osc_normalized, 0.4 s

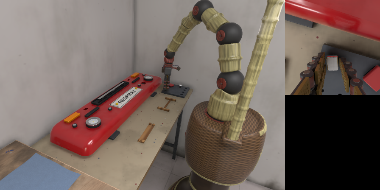R 471 -365 846, 0 0 -100, 33 -94 0, 28. Base. Camera 69 958 1471, 37 -81 -46, -90 -43 3

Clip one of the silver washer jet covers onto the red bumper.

[-0.001, -0.002, 0.001, 0.000, 0.000, 0.000, 1.00, 0.000, 0.000, 0.000]
